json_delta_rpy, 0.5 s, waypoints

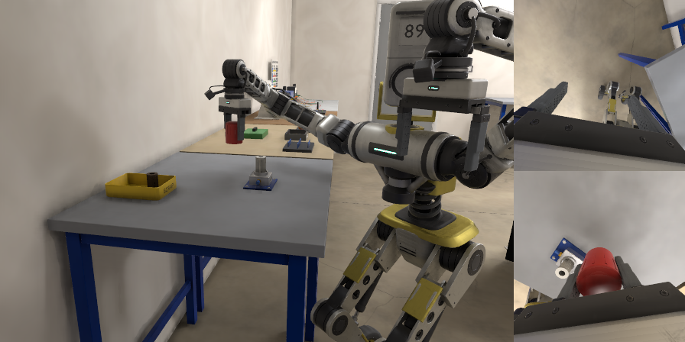R 359 -405 150, 1 -1 -100, 14 -99 1, 55. L 401 323 229, 0 0 -100, 0 -100 0, 110. Base. Camera 970 675 365, -52 -81 -26, -84 54 0

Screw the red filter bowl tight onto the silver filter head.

{"right": {"position": {"x": -40.6, "y": 96.8, "z": -10.0}, "rotation": {"roll": 0.2, "pitch": 0.4, "yaw": 17.5}, "grip": 0.39}, "left": {"position": {"x": 0.1, "y": 0.1, "z": -0.1}}, "base": {"forward": 0.0, "left": 0.1, "turn_left": 0.0}}
